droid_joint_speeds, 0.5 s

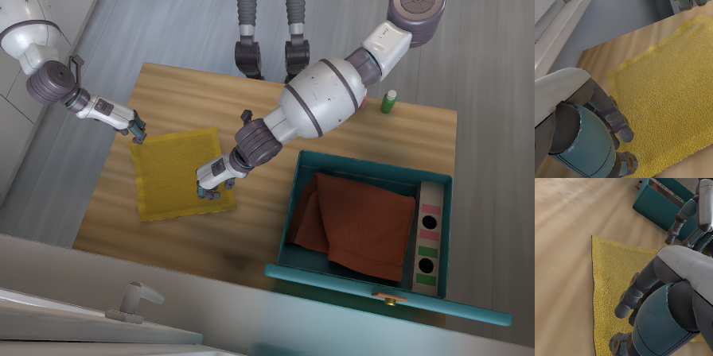R joints 120 74 -109 99 122 -49 -65, 652 -396 833, 1 0 -100, 31 95 0, 21, tips 21 37 153, 30 79 155, 6 79 155. L joints 112 18 -99 75 97 -42 -20, 818 -131 823, 1 1 -100, -32 95 0, 14, tips 21 -41 153, 30 -76 155, 6 -76 155. Torso joints 408. Camera 1217 38 1873, -37 -4 -93, 0 100 -4

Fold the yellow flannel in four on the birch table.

[0.07, 0.07, -0.09, 0.14, -0.33, 0.28, 0.64, 0.80, 0.000, 0.000, 0.000, 0.000, 0.003, 0.000, 0.000, 0.003, 0.000, 0.21, 0.07, -0.24, 0.48, -0.84, 0.08, 1.55, 0.83, 0.000, 0.001, 0.000, 0.000, -0.003, 0.000, 0.000, -0.001, 0.000, 0.002]
